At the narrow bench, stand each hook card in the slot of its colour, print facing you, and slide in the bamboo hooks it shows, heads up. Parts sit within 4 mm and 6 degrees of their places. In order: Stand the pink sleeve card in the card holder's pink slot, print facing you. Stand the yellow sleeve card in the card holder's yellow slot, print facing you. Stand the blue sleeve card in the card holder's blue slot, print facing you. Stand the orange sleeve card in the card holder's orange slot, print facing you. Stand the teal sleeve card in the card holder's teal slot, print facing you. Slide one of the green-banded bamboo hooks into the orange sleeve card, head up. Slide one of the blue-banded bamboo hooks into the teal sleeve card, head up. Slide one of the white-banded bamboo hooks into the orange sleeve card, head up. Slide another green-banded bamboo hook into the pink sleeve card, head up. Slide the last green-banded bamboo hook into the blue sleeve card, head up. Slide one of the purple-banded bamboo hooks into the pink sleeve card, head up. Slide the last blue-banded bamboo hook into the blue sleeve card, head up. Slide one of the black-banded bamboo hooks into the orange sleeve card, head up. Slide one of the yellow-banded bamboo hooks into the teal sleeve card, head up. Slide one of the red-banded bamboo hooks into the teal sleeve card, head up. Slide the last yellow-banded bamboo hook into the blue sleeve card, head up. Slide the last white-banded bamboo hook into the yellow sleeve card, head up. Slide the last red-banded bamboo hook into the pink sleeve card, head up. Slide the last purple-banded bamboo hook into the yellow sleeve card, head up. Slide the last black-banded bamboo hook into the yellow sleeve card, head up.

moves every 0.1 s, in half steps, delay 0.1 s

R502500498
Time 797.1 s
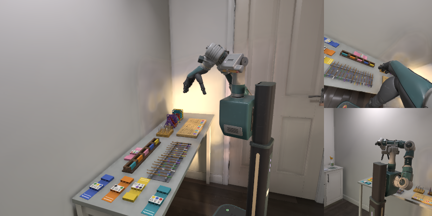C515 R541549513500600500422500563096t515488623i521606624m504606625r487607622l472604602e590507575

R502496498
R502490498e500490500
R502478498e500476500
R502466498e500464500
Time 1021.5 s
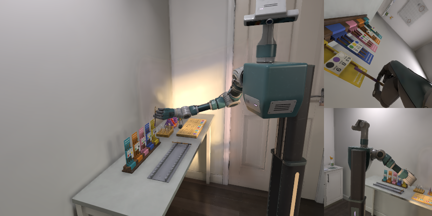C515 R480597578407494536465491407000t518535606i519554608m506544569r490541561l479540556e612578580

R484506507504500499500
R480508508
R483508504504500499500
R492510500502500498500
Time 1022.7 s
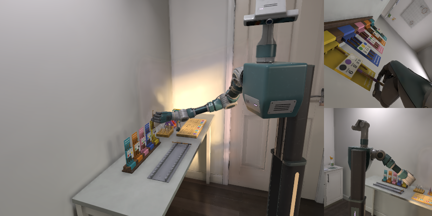C515 R476603579407494536465494407000t518535606i519554608m506544569r490541561l479540556e607580579

R505510497
R505514497
R502514498
R502522498500498498500
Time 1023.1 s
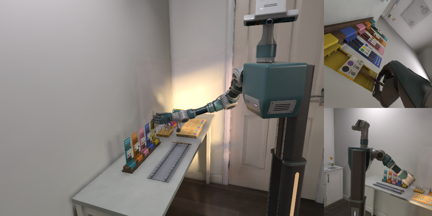C515 R476607579407494536465494407000t518535606i519554608m506544569r490541561l479540556e607581578

R500528498499498496500
R500526500
R500518498
R502508498
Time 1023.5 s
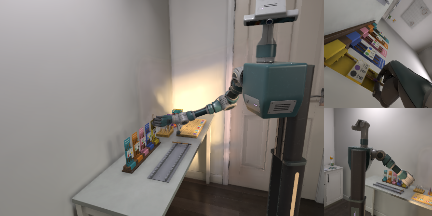C515 R476611580406496535465494406000t518535606i519554608m506544569r490541561l479540556e605582577

hold
hold
Rt499501500
R505500495498502498500t500501500i500499500
R519502490497504487500t500499500i500501500
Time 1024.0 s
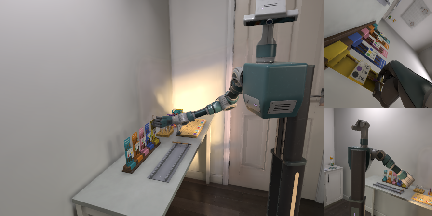C515 R476612579406497535465494407000t517535606i519554608m506544569r490541561l479540556e606582577

R530506484495508476500t501499500i500502500
R537510482493512459500t501498500i500502500
R535516479487516446500t500495500i499507500m500500501r500500501l500500501
R533518481485518439500t499493500i498510500m500500502r500500502l500500502
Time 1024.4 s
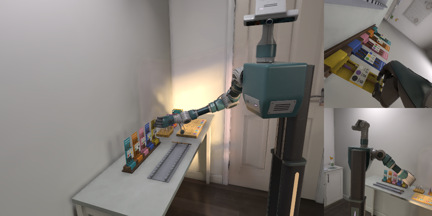C515 R481614577410517540459498409002t518533606i519556608m506544569r490541561l479540556e611574583

R533522483483518439500t499496500l500499502
R536526485481516438500m500500502r500500502l501499502
R538526488481516438500m500500502r500500502e434374541
R539526492480514442500m500500502r500500502l501500501e437390527
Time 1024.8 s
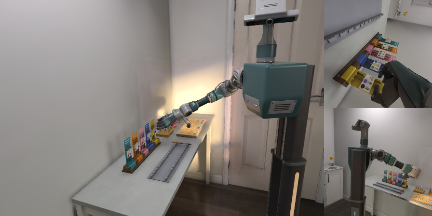C515 R490622574434561545449508414011t517528606i517566608m506543572r490540564l479539559e603553592

R542524495481514449500m500500502l500500501e456428513
R548528496480512451500r500500501
R555534492476508450500
R562540487471504446500
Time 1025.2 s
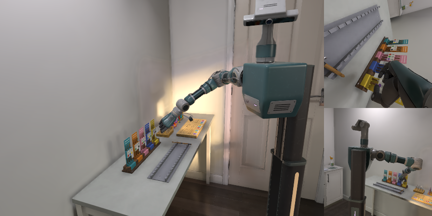C515 R498628573460582541447515417011t517528606i517566608m506543574r490540566l479539560e597543593

R575550486467500444500
R581556485467498446500
R579558487471496455500
R566554490479496467500
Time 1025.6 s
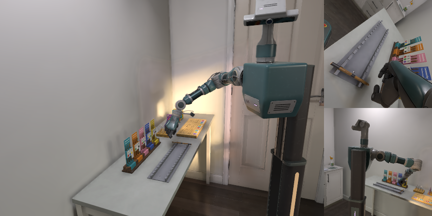C515 R514639570494597521453516413011t517528606i517566608m506543574r490540566l479539560e596550592

R544544493488496479500
R526532495
R511516496
hold
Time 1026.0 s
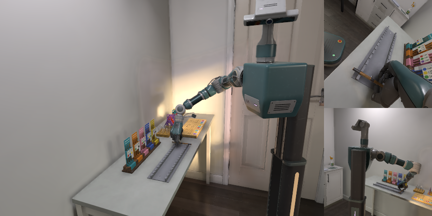C515 R522648569506599514457515411011t517528606i517566608m506543574r490540566l479539560e597555591

hold
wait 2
R500506498t500504500i500495499
R501516496t500505500i501494499
R501516496
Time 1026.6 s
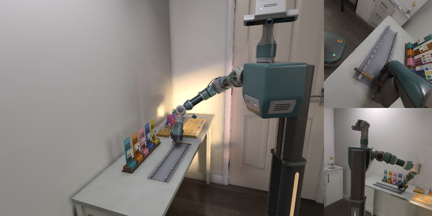C515 R522649569506599514457515411007t517531606i518562608m506543574r490540566l479539560e596556590

R502508498500500500500i500495500
Ri500496500
Rt500501500i500495500
Rt500503500i500495500
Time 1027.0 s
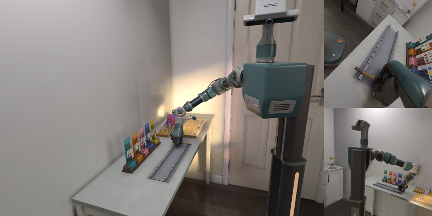C515 R522651569506599514457515411002t517534606i518557608m506543574r490540566l479539560e596557590

Rt500504500i500495500
Rt501500500i500499500
Ri500499499m500500499r500500499l500500499
Rt500500499
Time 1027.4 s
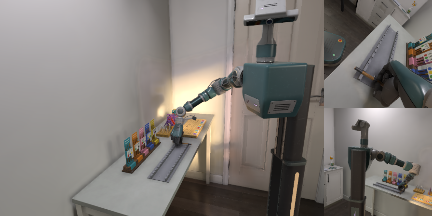C515 R522650569506599514457515411000t518534607i519555608m506543574r490540566l478539559e596557590

Rt500502499i500498499m500500498r500500498l501500498
hold
R500498498t500502499m500500498r500500498
R500494498i500498499m500500498l500501499
